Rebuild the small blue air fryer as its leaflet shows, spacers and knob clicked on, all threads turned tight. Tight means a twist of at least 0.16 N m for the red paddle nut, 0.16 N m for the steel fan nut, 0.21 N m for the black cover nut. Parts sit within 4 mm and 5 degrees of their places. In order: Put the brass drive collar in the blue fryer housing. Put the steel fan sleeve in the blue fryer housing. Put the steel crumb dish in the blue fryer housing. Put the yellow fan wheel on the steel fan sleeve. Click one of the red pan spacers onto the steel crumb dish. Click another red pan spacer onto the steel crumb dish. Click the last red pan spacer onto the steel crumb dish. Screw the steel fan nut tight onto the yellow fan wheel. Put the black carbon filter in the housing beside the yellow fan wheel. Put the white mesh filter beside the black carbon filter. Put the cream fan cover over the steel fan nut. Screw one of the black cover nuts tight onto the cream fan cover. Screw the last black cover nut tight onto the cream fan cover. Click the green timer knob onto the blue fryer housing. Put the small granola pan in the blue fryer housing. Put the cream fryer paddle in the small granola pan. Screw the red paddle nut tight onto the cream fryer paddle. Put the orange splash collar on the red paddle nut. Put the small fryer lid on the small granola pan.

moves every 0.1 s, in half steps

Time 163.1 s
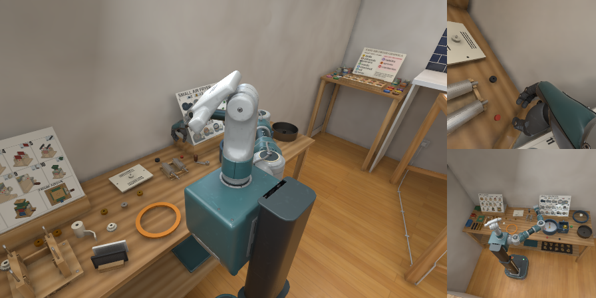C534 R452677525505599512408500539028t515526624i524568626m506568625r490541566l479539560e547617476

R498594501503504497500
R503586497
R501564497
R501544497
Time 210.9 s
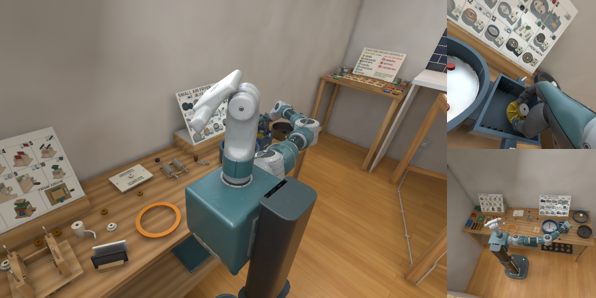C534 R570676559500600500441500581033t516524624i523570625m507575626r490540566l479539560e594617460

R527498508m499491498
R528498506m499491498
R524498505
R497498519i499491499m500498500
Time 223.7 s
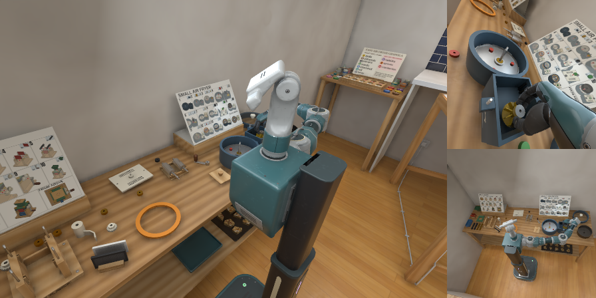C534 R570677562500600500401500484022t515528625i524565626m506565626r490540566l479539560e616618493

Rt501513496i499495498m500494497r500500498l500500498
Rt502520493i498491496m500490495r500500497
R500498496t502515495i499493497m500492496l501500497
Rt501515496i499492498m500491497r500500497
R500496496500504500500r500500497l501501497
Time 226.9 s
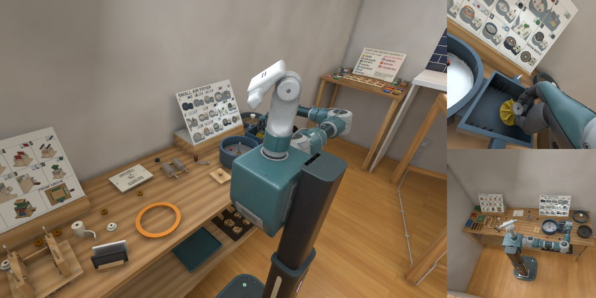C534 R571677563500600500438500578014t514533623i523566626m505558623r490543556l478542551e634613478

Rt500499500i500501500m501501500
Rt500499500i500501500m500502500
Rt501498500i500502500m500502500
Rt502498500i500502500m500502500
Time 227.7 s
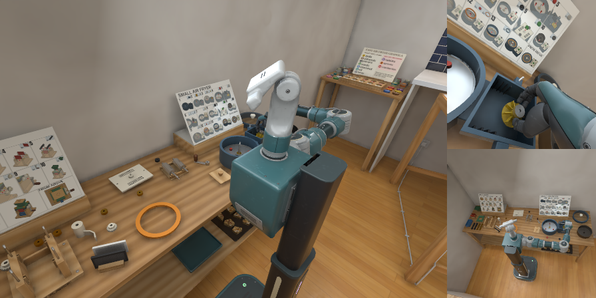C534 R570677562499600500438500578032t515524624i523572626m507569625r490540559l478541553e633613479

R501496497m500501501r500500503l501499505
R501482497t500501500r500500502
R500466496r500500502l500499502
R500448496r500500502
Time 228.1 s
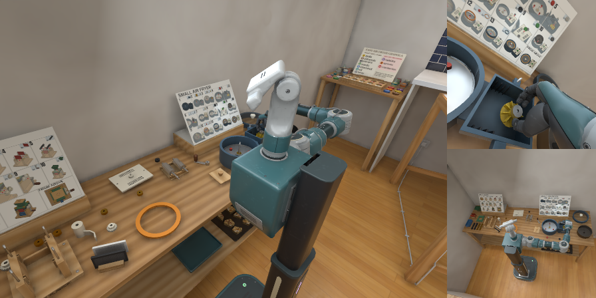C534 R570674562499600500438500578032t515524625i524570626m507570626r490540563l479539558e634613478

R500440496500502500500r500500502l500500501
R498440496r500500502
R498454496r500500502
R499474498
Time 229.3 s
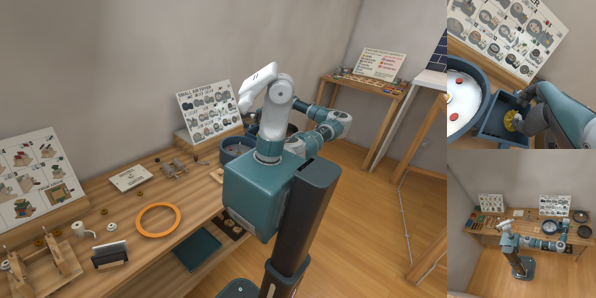C534 R562661554499600499439500579032t515524625i524570626m507570626r490540566l478539559e628612471

B501559500
B501559499
B501553499
B501542499
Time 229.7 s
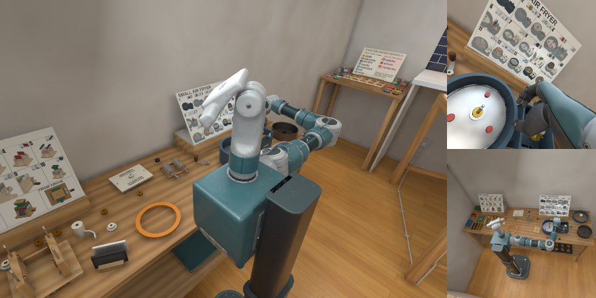C534 R545661537500600500439500579032t515524625i524570626m507570626r490540566l478539559e611612453

B501527500
B501511500
hold
R502500499
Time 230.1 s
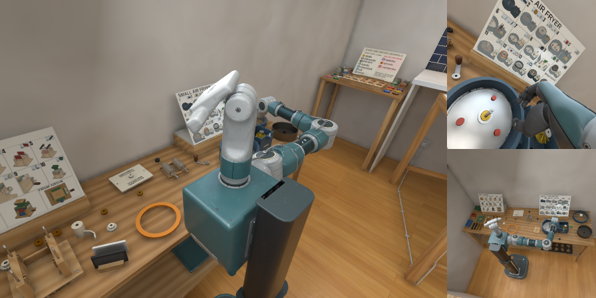C534 R542662534499600499439500579032t515524625i524570626m507570626r490540566l478539559e605612449

hold
hold
hold
hold
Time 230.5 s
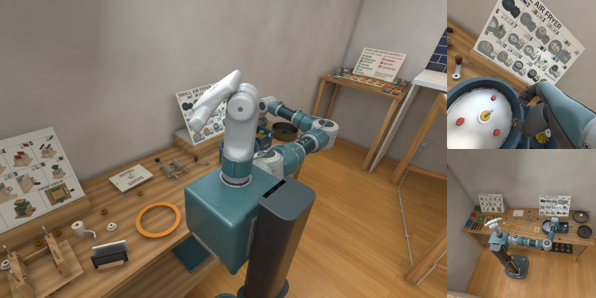C534 R542661534500600500439500579032t515524625i524570626m507570626r490540566l478539559e606612449

hold
hold
hold
R486496476500496500500t500504500i500496500m500496500
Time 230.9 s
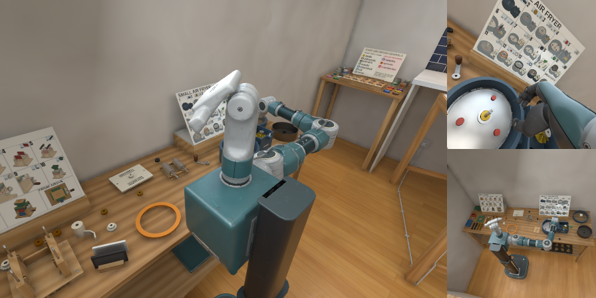C534 R542661534499600499439500579032t515524625i524570626m507570626r490540566l478539559e606612449

R469496454502490499500t500506500i500494500m500494500
R453496433502482499500i500494500m500494500
R444496421502476499500t500504499i500497499m500498499
R438498411502472499500t501511497i499494498m499495498r500501498l501500499
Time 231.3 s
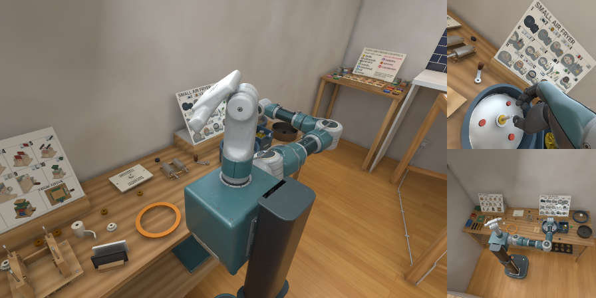C534 R532661520500600501428499570019t515530624i524564625m507564625r490540566l478539559e608611446

R435500408501470497500t500502499i500498499m500498499r500501500l501500500
R435500408499466498500t500507498i499495499m500495499r500500499l500500499
R435498410500464500500t501510497i499494499m500494498r500500497l500500497
R436498412502462499500t501512496m499493497r500500497
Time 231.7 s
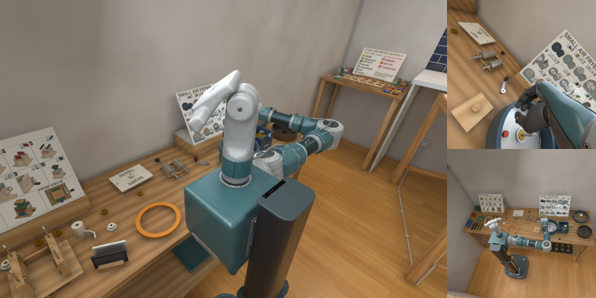C534 R518661501501600502413500550002t516541621i523557624m506558623r490540563l479539557e609610445

R439498414502462499500t499493502i501504501m500503501r500500502l500500501
R443500417502462499500r500500502l500500502
R444500421502462499500r500500502
R445500423502462499500r500500501l500500501
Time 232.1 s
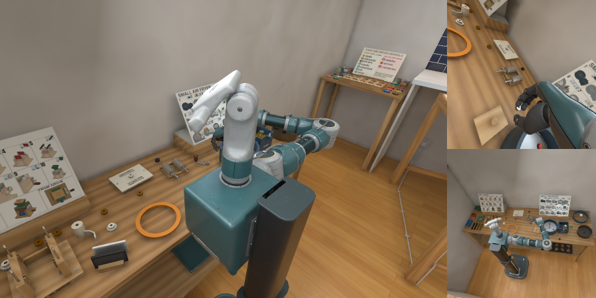C534 R506661485501600504403500524016t515532624i524562625m506562625r490540565l478539559e606611448

R448498424502462499500
R448498426502462499500
R449500428502464499500
R450500430502464499500
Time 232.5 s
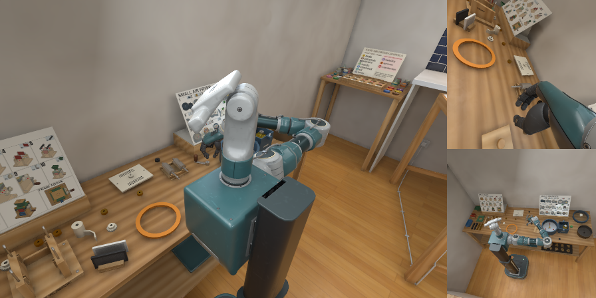C534 R495661470500600506400501497017t515531624i524562625m506562625r490540566l478539559e600614454

R452498429503462501500
R453498431501462502500
R453500431501462502500e453510534
R453500431503462501500e445510535
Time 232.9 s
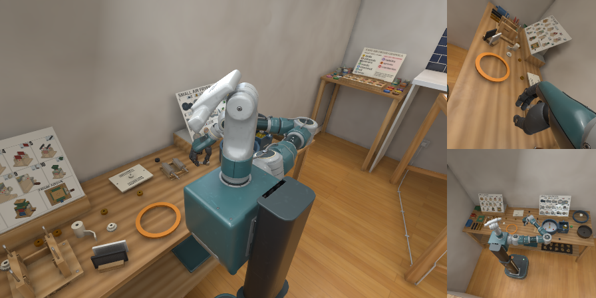C534 R485661456498600507405500470017t515531624i524562625m506562625r490540566l478539559e591617462

R453500431503464501500e443510534
R453500431503464501500
R453498433503462501500
R453498433501462502500
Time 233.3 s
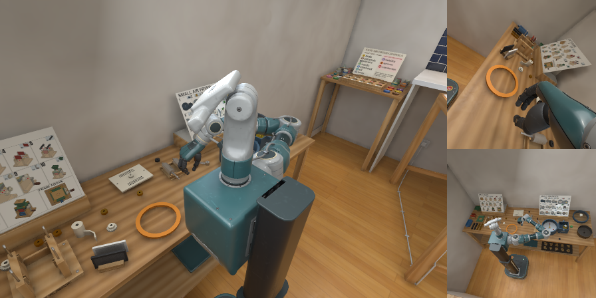C534 R475661442495600508417500445017t515531624i524562625m506562625r490540566l478539559e577620469

R453498433501464502500
R453500431503464501500
R453500431503462501500e416510521
R453498431501462502500e414508516
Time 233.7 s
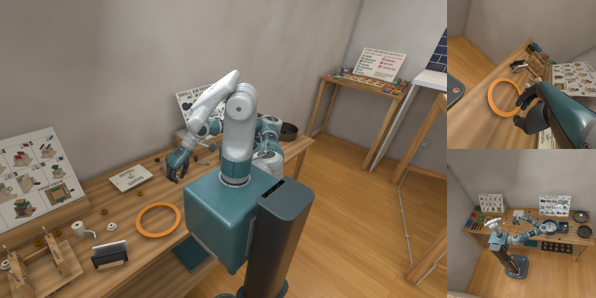C534 R465661428492599507435500424017t515531624i524562625m506562625r490540566l478539559e559623475

R452498429501462502500e409510511
R452500429501462502500e405508506
R451500427502464504500
R451500427502464504500
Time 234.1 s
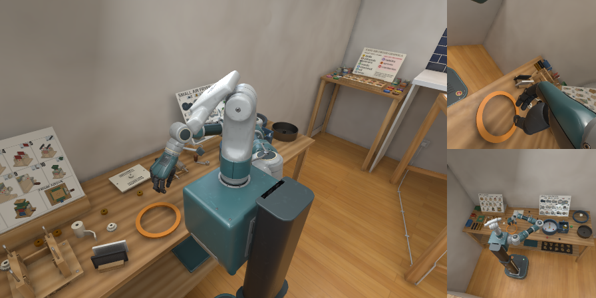C534 R455661414489599505458500409017t515531624i524562625m506562625r490540566l478539559e538624476

R448498426501462502500
R447498422501462502500
R446500420501464502500
R444500419502464504500
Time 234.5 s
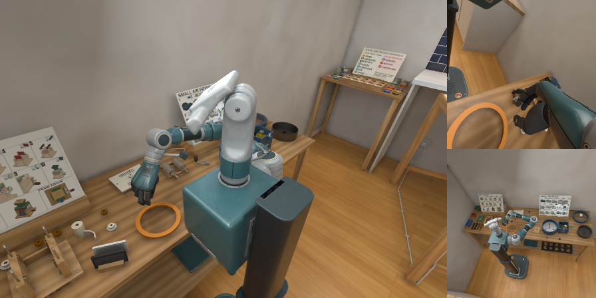C534 R443661398487599502484500401017t515531624i524562625m506562625r490540566l478539559e515626471

R442500416502462504500e395498454
R438500411499464503500
R437500409499464503500
R437506409499466503500
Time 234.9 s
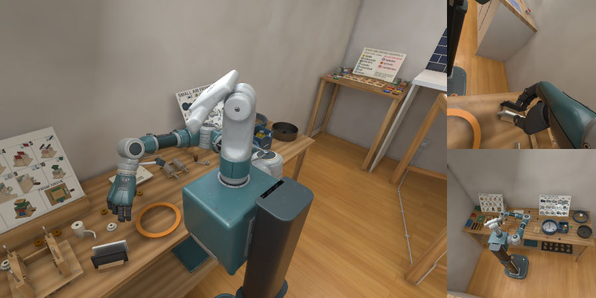C534 R430661380485599498511500401017t515531624i524562625m506562625r490540566l478539559e493627459

R438514411502470504500
R443534417502472504500e425508422
R452554429499476503500e440498432
R469566454499484503500e467510455
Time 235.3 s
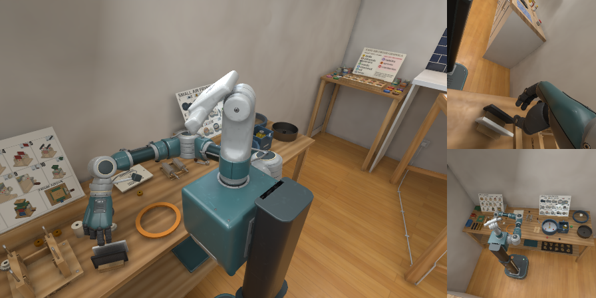C534 R418670364485599495530500404017t515531624i524562625m506562625r490540566l478539559e476628443

R485568478e485524474
R497558493
R499542498
R502522499
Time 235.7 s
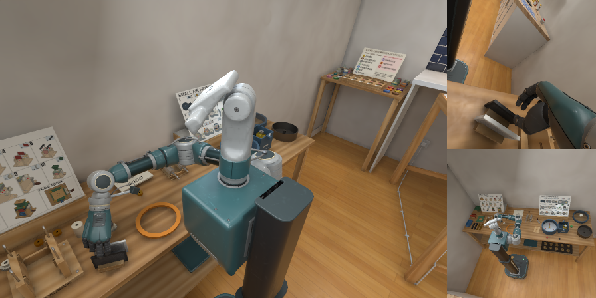C534 R417681362484599495531500405017t515531624i524562625m506562625r490540566l478539559e475632439

hold
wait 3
R502500499
R503500501
hold
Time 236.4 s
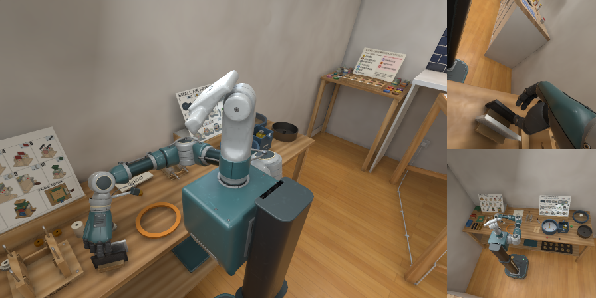C534 R417681362484599495531500405017t515531624i524562625m506562625r490540566l478539559e475633440

hold
hold
R502520499500498500500
R503538501502498499500
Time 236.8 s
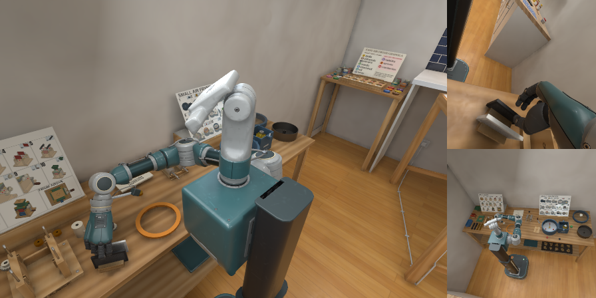C534 R417684362484599494532500405017t515531624i524562625m506562625r490540566l478539559e475634440

R503542501
R502532499
R502518499
hold
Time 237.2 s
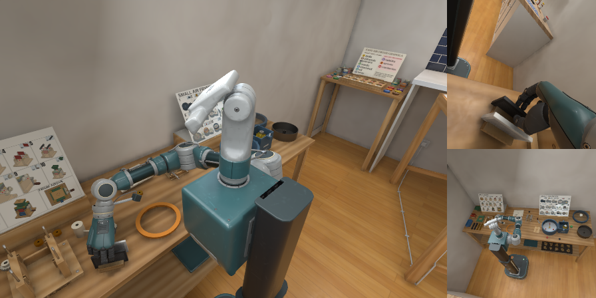C534 R417689363484599495532500405017t515531624i524562625m506562625r490540566l478539559e476638439

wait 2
Rt500504500i500497500m500496500
hold
Rt500504500i500496500m500496500
Rt500504500i500496500m500496500
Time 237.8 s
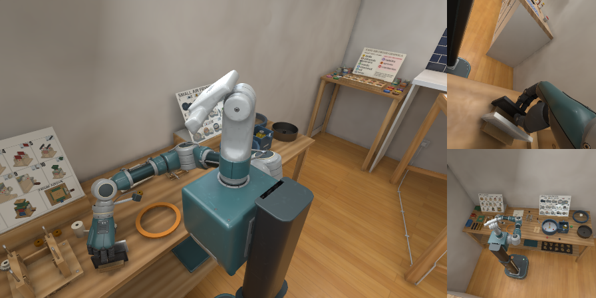C534 R417689363484599495532500405010t515535624i524560625m506559625r490540566l478539559e476638439

Ri500496500m500496500
Rt500503500i500496500m500496500
Rt500499500i500496500m500501500
Rt500504499i499499500m500499499
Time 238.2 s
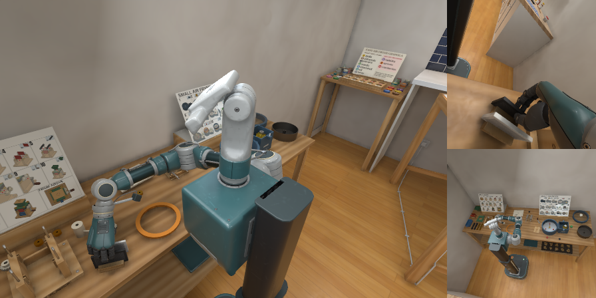C534 R417689363484599495532500405006t515535625i524556625m506556625r490540566l478539559e476638439

Rt501511497i499497499m500496498r500500498l501500499
Rt502518494i498495497m499492497r500500497l501500497
R501490497t502517494i498493497
R501472497t502517494i498491497m499491496r500500497e497482503
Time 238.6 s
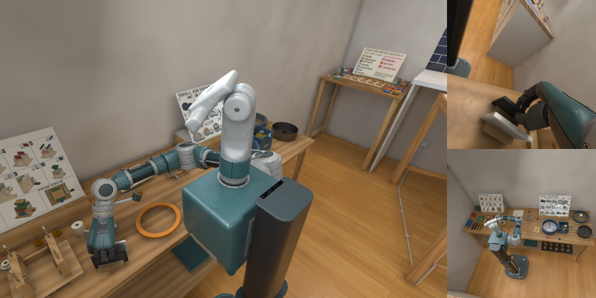C534 R417689363484599495531500405004t515538624i523556625m506556625r490540563l479539557e476637439

R501446497t502516494r500500497l501500498e494466507
R502420499l501500498e492456507
R504402498r500500497l500500498e492446507
R504392498l500500498e493420509
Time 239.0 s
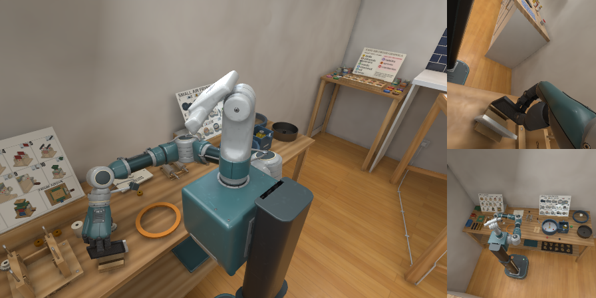C534 R417673363484599495532501405003t515538624i523556626m506555625r490540560l479539555e474628440

R510394509500508500500e506430521
R524400527500520500500r500501498l500501498e527446541
R542422550502530499500e550458564
R556446570503536501500e573466578
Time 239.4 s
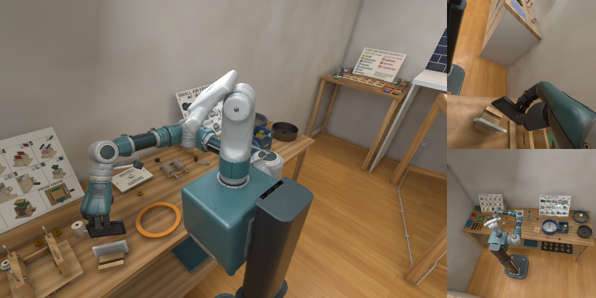C534 R422653368483599498519501402003t515538624i523556626m506555625r490541558l479540552e479615448

R561470577503538501500r499501498l500501499e587476581
R561486577502538499500e589478572
R557498572502538499500
R555500566502538499500t501516494r500502499l500501499
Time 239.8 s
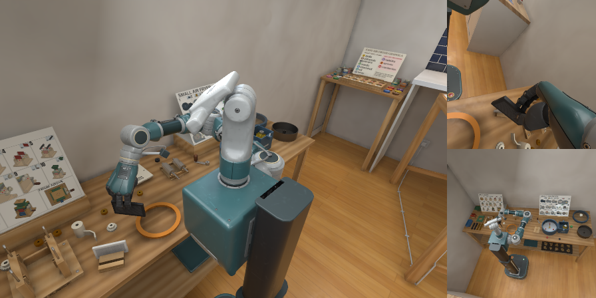C534 R434649385483598504491503400003t515538624i523556626m506555625r490541556l478541551e498610464

R552500563504538500500
R549498562504538500500
R546500559504538498500e586484532
R545500557504538498500e583484524
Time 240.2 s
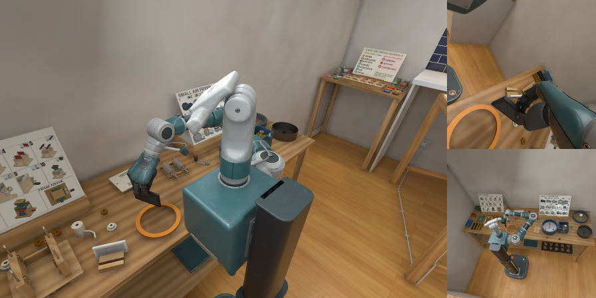C534 R445649399485598511464505407003t515538624i523556625m506555625r490543556l478542551e517608472

R544500556504536498500e584486520
R543500554504536498500
R541498554504538498500
R541500553503538497500
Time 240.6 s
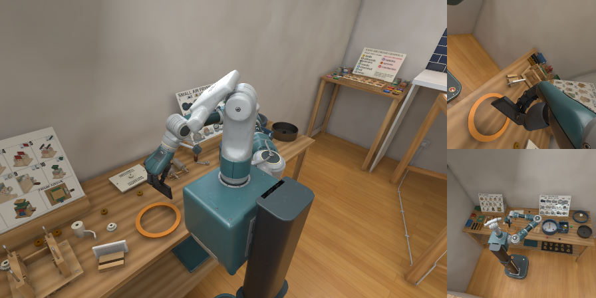C534 R454649412489598517440507420003t515538624i523556625m506555625r490543556l478542551e534605476

R540500551503538497500
R540500551504538498500
R537498550504538498500
R537500550503538497500
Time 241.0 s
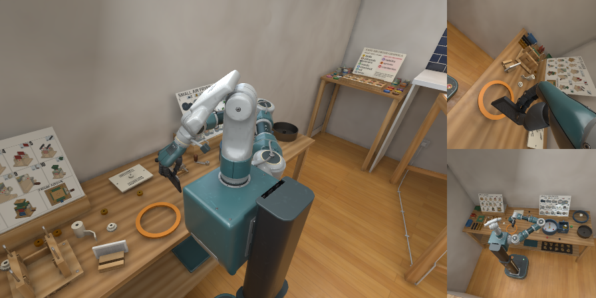C534 R463649423496598521420509440003t515538624i523556625m506555625r490543556l478542551e549605476

R537500550503538497500
R537500550501538497500e565498489
R537498548501538497500
R537498548503538497500
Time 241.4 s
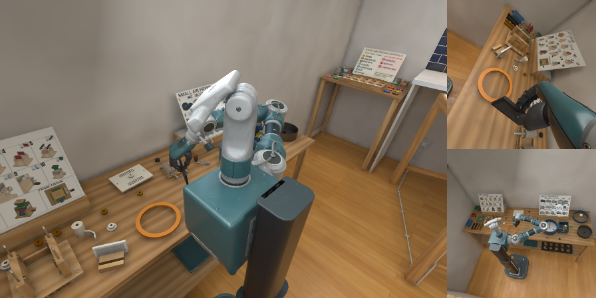C534 R471649434504598521407511465003t515538624i523556625m506555625r490543556l478542551e562605474

R537500548503538497500
R537500548503538497500
R536498546501538497500
R536498546501536497500
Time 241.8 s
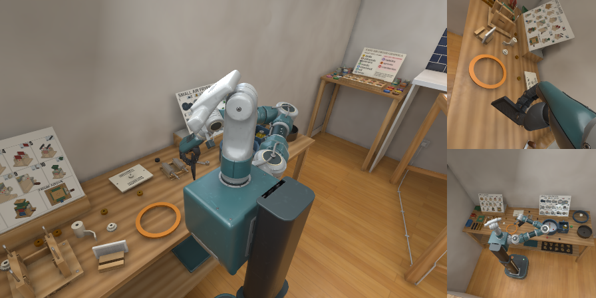C534 R480649445512597520401514492003t515538624i523556625m506555625r490543556l478542551e572607471

R535498548501538497500
R535500548500538496500
R535498548500538496500
R536498546500538496500
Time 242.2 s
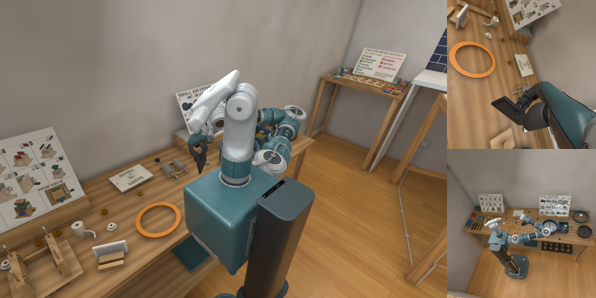C534 R487649455519597516403516519003t515538624i523556625m506555625r490543556l478542551e579608468

R536498546501538497500
R537500548501538497500
R535500548500538496500
R536498550500538496500
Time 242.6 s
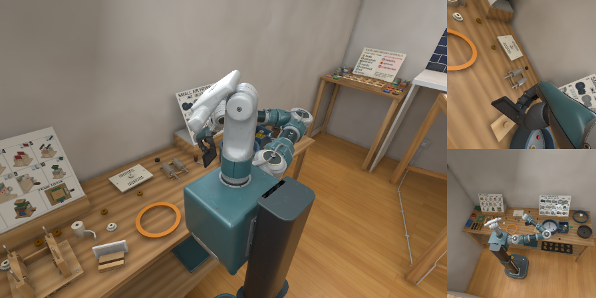C534 R495649466525596509413518545003t515538624i523556625m506555625r490543556l478542551e585610465

R537498548500538496500
R537498550498538496500
R537498550499536498500
R537500550499536498500
